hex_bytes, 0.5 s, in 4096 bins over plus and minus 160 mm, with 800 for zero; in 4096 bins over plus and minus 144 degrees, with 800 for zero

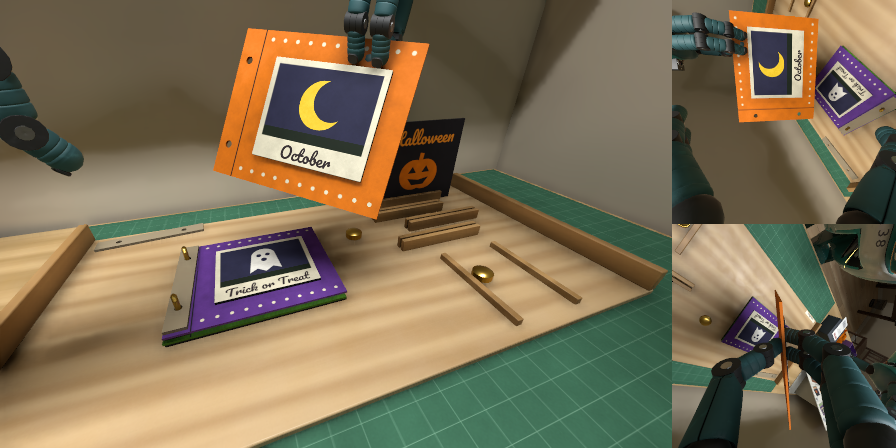R 32 -11 293, -33 82 -48, -30 -57 -77, 0, tips 0 -8 144, 12 5 146, -12 5 146. L -123 -22 223, 47 62 63, -37 78 -50, 126, tips 0 101 126, 12 -100 130, -12 -103 128. Base. Head -19 30. Camera 246, 0 50 87, 100 0 0

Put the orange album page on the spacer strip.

66EA9B8EE77E7F2897FFF800800800800800800800800800800800800800800800000800800800800800800800800800800800800800800
